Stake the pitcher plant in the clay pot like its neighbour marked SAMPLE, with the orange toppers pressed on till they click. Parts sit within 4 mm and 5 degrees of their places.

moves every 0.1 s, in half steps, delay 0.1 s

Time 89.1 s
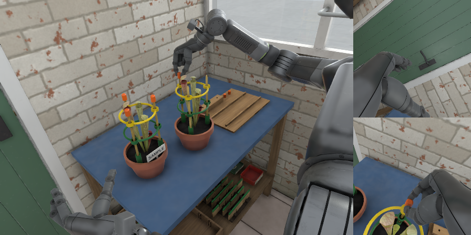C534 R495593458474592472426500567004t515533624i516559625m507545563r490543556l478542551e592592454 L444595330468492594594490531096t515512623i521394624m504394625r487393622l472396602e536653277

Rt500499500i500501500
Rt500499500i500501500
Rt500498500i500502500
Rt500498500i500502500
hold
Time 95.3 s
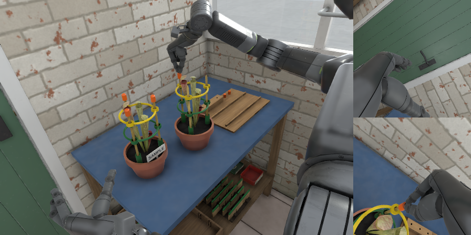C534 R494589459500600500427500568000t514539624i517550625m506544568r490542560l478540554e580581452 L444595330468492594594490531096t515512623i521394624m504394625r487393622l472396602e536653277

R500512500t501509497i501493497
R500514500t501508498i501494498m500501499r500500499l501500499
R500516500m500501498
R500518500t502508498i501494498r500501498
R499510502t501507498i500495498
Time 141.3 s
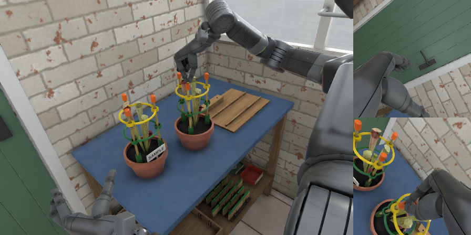C534 R502588433500600500408500538000t515539625i517551625m507543574r490540566l478540559e583582453 L444595330468492594594490531096t515512623i521394624m504394625r487393622l472396602e536653277

R500512500m500500498r500500498l501500498
R502516501t500504498i500497499
R502520501l500500499
R502524501t501510497i501495498m500500499r500501499
R502530501t501511497i501491496m500500497r500501498l500500498
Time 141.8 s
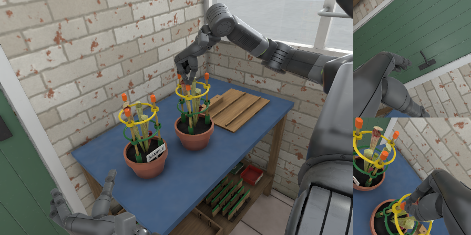C534 R501590433499600500407499538000t514538625i517549625m507543572r490540564l479540558e584584453 L444594330468492594594490531096t515512623i521394624m504394625r487393622l472396602e536653277

R501530503r500500497
Rm500500497r500500497l501501498
R501522503
R499514502
R499504502m500501499r500501499l500500499
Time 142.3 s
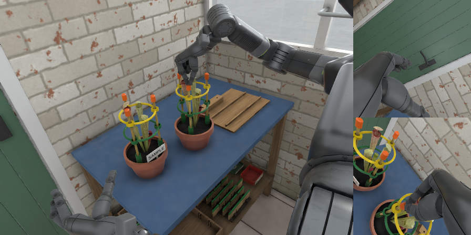C534 R502590433498600500407498538000t514538625i517548624m507543568r490541561l479540555e585584453 L445595330468492594594490531096t515512623i521394624m504394625r487393622l472396602e536653277

R498494499i501492497
R500486500
R501482498t501506498i500501500m500500501r500500501l500500501
R501484498m500499503r500499502l500499502
Rt501507498i500499500m500499503r500499503l500499502
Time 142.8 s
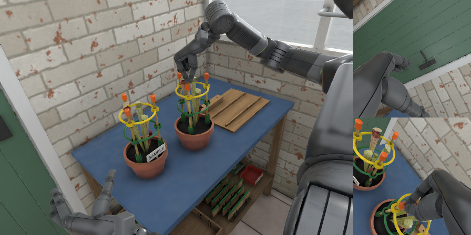C534 R502588433500600500407500538000t514538625i517548625m507544568r490541561l478540555e583583453 L444595330468492594594490531096t515512623i521394624m504394625r487393622l472396602e536653277

Rt501509498i500497499
Rt501509498i500496499
Rt502514496i502489496m500500498r500501498l501501498
Ri502488495m500500497r500500497
Rt501503499i500499500m500500497l501501498
R500500500m500501500r499500500l500499500
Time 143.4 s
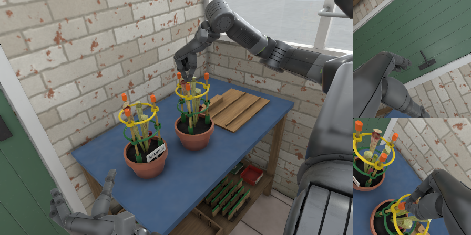C534 R501587433500600500407500538000t514540625i517550625m507543570r490541562l479540556e583582453 L444595330468492594594490531096t515512623i521394624m504394625r487393622l472396602e536653277

Rt501505498i501496499l500500501
Rt501505498
Rr500501500
Rm500500499l500500499
Ri501497499
Rt501503499i500499499m500499500l501500500
Rt501496500i499506501m500499503r500500502l500500502
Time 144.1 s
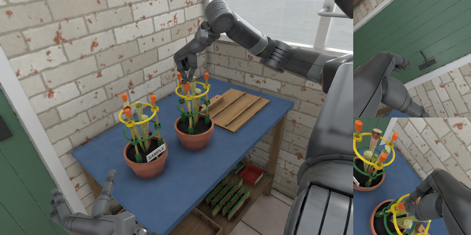C534 R501587433500600500407500538000t514540624i517551626m507544568r490541561l478540555e583582453 L444595330468492594594490531096t515512623i521394624m504394625r487393622l472396602e536653277

Rt500489500i498513501m500500505r500498503l500499504
Rt500487500i498515500m499500505r500499504l500499504
Ri499510499r500499503
hold
Rr500500501
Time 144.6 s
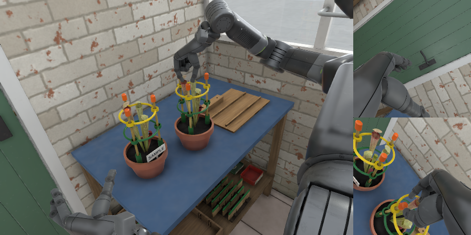C534 R501587433500600500407500538012t514527624i516566625m506543574r490540565l478539559e583582453 L444595330468492594594490531096t515512623i521394624m504394625r487393622l472396602e536653277

hold
Rt501500500
hold
R503498499497500501500t500501500
R502498501494500503500
R503500502487502506500
R502502504482502508500
R504500505476500509500
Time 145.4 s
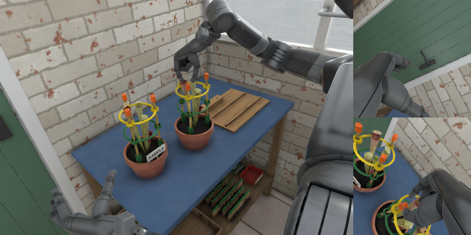C534 R502587433498600496407500538013t515527624i516566625m506543574r490540566l478539559e584584454 L444595330468492594594490531096t515512623i521394624m504394625r487393622l472396602e536653277

R504502505473500510500
R504502505476500509500
R502504504482500508500
R502510501488500505500
R501516498
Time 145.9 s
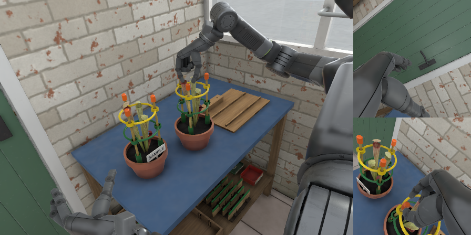C534 R502588434491597477408500538013t515528624i516566625m506543574r490540566l478539559e590588454 L444595330468492594594490531096t515512623i521394624m504394625r487393622l472396602e536653277

R501522498
R500520500
R500516500
R501508498
hold
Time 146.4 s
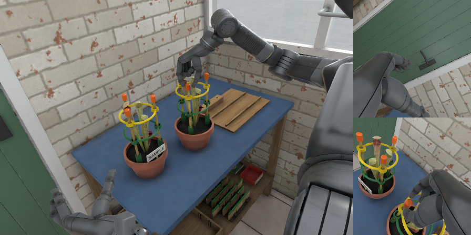C534 R502593434490596474408500538013t515528624i516566625m506543574r490540566l478539559e592592454 L444595330468492594594490531096t515512623i521394624m504394625r487393622l472396602e536653277

hold
hold
Rt500504500i499497500
hold
Rt500504500i500497500
Rt500503500i500496500
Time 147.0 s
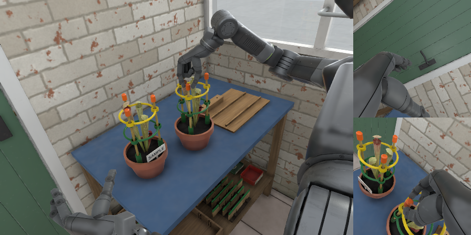C534 R502593433490596474408500538009t515530624i515564625m506543574r490540566l478539559e592592454 L444595330468492594594490531096t515512623i521394624m504394625r487393622l472396602e536653277

Rt500503500
Rt500503500i500496500
Rt500499500
Rt501503499i501496499
Rt501508497i501493497m500500497r500500497l501500497
Ri501493497
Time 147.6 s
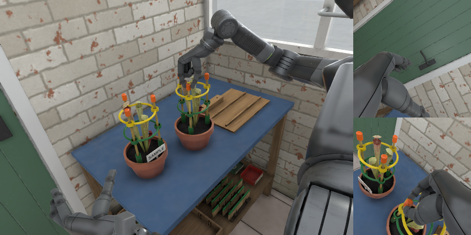C534 R502593433490596474408500538004t515532624i516560625m506543574r490540566l478539559e592592454 L444595330468492594594490531096t515512623i521394624m504394625r487393622l472396602e536653277

Rt500509498i501492498m501500497r500500497
R500496500t500508498m501500497r500500497l501500498
R500494500m500500497l501501498
R500492500m500500497r500500497l500500498
Rm500500497r500500497l500500498
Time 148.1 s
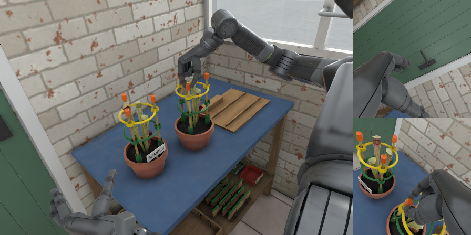C534 R502593434490596474408500538003t515534624i516560626m507544569r490540561l479540555e592592454 L444595330468492594594490531096t515512623i521394624m504394625r487393622l472396602e536653277

hold
Rt501508498m500500497r500501498l500501498
hold
Rm500500497r500501498l500501498
hold
R499500497
R498504496m500501499r499502499l500501499
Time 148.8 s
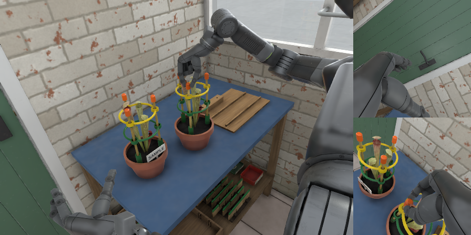C534 R502592434490596474408500538003t515534624i516560626m507544563r490541557l478541551e592591454 L444595330468492594594490531096t515512623i521394624m504394625r487393622l472396602e536653277

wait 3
Rt501506498i501494498
Rt500502499i500498499
Rt500499500i500501500
Rt500499500i500501500
Rt500498500i500502500
Rt500498500i500502500
Rt500495500i499506500m500500502r500499501l500499501
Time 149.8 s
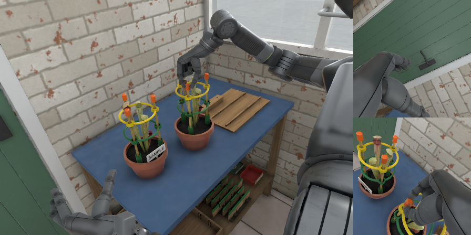C534 R502593433490596474408500538007t515531624i516562625m507545563r490543556l478542551e592592454 L444595330468492594594490531096t515512623i521394624m504394625r487393622l472396602e536653277

Rt500489500i499511500r500499502
Rt501485500i500515500m500499507r500498506l501498505
Rt500488500i500512500m499500506r500499504l501499504
Rt500493500m499500506l501499506
Rm500500505r500500502
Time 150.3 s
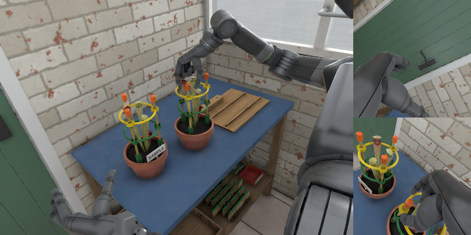C534 R502593433490596474408500538030t515516624i515578626m506544569r490541561l478540555e592592454 L444595330468492594594490531096t515512623i521394624m504394625r487393622l472396602e536653277

Rm500499504l500499504
Rr500500502l500500502
Rr500500502
Rr500500502
R501496498r500500502
R501482498r500500502e500486504
R500464500
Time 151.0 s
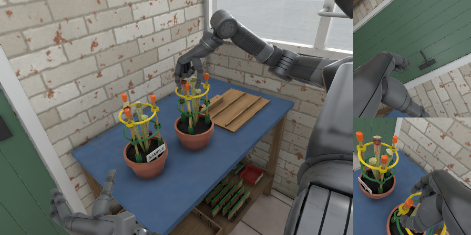C534 R502593433490596474408500538032t515514624i515579626m506543574r490540565l478539560e592592454 L444595330468492594594490531096t515512623i521394624m504394625r487393622l472396602e536653277

R502442501
R504428505501502503500
R519428523502510504500
R534442545503520506500
R549458564505526507500
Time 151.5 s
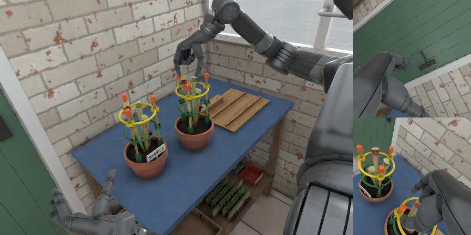C534 R503580435488596475408499540032t515514624i515579626m506543574r490540566l478539560e590584455 L444595330468492594594490531096t515512623i521394624m504394625r487393622l472396602e536653277

R556468571504528509500
R558474572504530509500
R556474571504530509500
R555474573506530510500
R554474572506530510500
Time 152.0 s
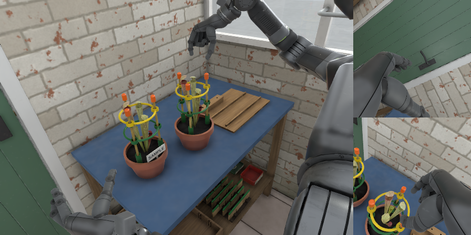C534 R515572452476595483421491561032t515514624i515579626m506543574r490540566l478539560e603582457 L444594330468492594594490531096t515512623i521394624m504394625r487393622l472396602e536653277

R551476568505528507500
R546478561503526506500
R535482548503520506500
R525488533502514504500
R512492516502508501500
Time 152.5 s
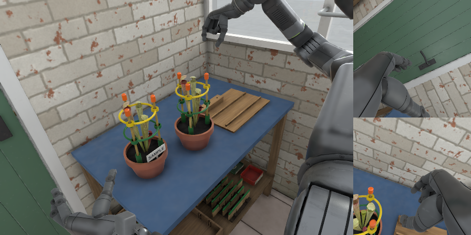C534 R526567469466594492437484576032t515514624i515579626m506543574r490540566l478539560e615580457 L444594330468492594594490531096t515512623i521394624m504394625r487393622l472396602e536653277

hold
R498498499
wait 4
R497498498
hold
hold
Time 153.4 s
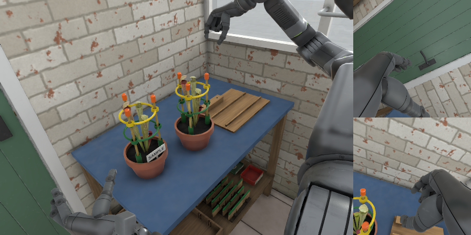C534 R528566471466594494440483578032t515514624i515579626m506543574r490540566l478539560e617580457 L444594330468492594594490531096t515512623i521394624m504394625r487393622l472396602e536653277

hold
R499498497
hold
hold
hold
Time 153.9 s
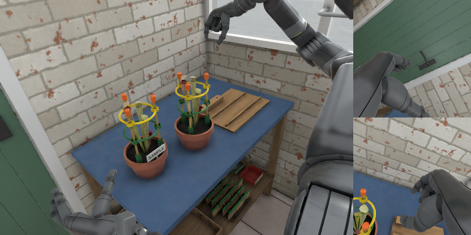C534 R528566471466594494440483578032t515514624i515579626m506543574r490540566l478539560e616580457 L444594330468492594594490531096t515512623i521394624m504394625r487393622l472396602e536653277

hold
hold
hold
hold
hold
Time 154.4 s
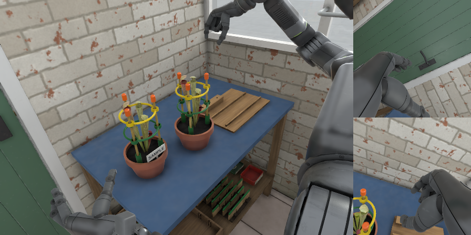C534 R528566471466594494440483578032t515514624i515579626m506543574r490540566l478539560e616580457 L444594330468492594594490531096t515512623i521394624m504394625r487393622l472396602e536653277

done
